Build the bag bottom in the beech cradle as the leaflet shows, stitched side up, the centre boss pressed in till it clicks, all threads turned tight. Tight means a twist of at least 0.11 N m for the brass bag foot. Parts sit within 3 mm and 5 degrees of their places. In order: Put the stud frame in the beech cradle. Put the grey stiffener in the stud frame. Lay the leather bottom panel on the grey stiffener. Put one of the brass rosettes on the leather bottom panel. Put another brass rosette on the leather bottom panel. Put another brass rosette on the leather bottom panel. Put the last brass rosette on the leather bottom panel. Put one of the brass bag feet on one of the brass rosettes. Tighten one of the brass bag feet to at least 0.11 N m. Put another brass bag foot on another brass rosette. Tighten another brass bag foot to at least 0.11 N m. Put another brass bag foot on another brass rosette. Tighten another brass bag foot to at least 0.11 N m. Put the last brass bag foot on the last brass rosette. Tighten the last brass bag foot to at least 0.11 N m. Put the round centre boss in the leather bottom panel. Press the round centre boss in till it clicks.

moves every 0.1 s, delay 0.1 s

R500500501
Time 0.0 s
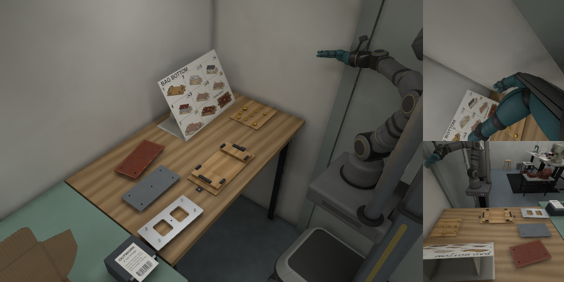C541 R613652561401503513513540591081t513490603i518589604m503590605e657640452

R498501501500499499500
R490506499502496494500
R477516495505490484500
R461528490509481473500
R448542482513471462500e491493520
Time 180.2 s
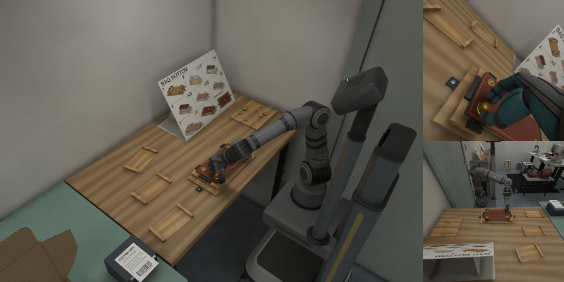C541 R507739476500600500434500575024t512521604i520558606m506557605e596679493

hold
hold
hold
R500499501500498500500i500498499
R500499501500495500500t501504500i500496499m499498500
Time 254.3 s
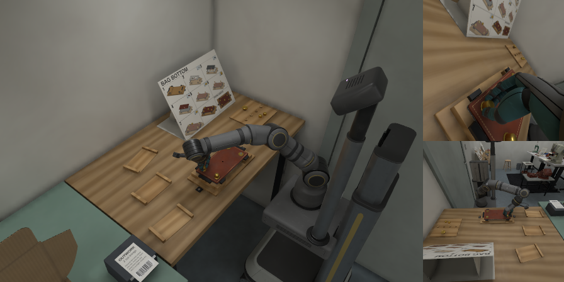C541 R494741486500600500541500591009t512528604i520550606m505550605e560698485

R500499501499481500500
R500499501499467500500t500499500i499502500m500502501
R500499501500453500500t500498500i499502500m500503501
R501499501500445500500t500496500i499504500m500505501
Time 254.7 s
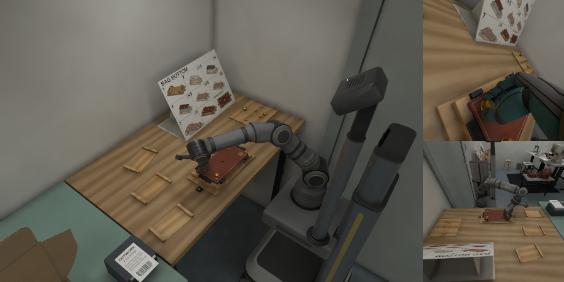C541 R494741486500600500528500596012t512526605i520551606m505551605e564694486

R501499500500442501500m500505500
R501500500500442501500i500502500m500505500
R501499500500442501500i501502500m500501500
R501499501500443500500
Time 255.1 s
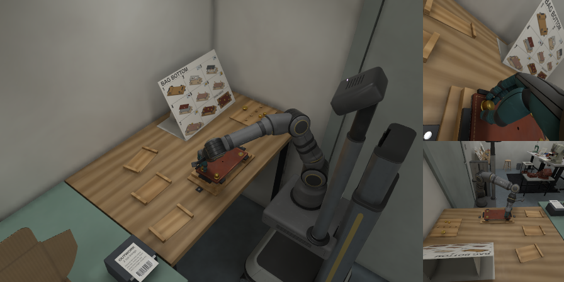C541 R494741486500600500461500592021t512523605i519555606m505556605e580684489

R501499501500443500500i501500500m501499500
R500499501499443500500
R500498502499446501500t501500500
R499498502499461502500i500500499
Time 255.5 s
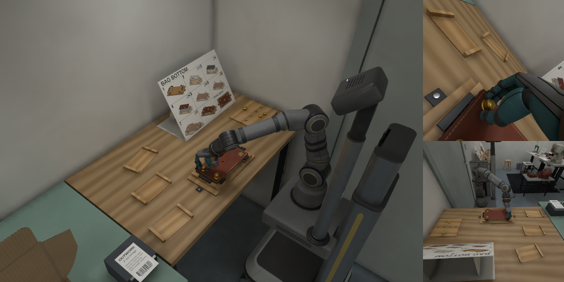C541 R494741485502600500413501549021t512522605i520556606m505556605e594679486

R498498502
hold
hold
R500499501500499500500
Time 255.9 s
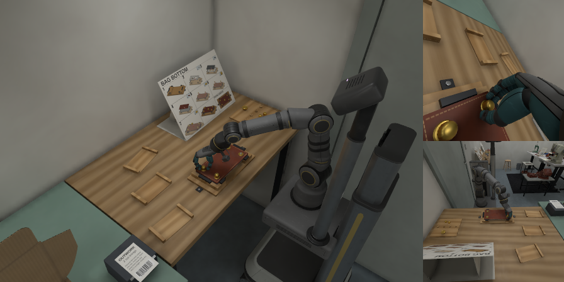C541 R494741486500600500401500517021t513522605i520556605m505556605e597678486

hold
hold
hold
R500499501500501500500t500506500i500496501m500495500
R500499501500502500500
